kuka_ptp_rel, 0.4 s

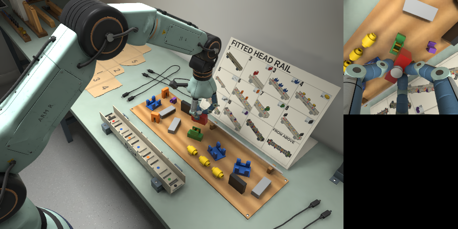R joints 11 38 75 1 59 -16, 566 -118 113, -2 -2 -100, 100 7 -2, 17, tips 0 -21 146, 10 10 143, -10 10 143. Torso joints 252. Base. Camera -44 -484 752, 57 46 -67, 61 -79 -2

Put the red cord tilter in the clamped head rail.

PTP_REL {A1 -9.73, A2 -6.24, A3 11.67, A4 -2.88, A5 -2.75, A6 -13.20}
GRIP(2.0)
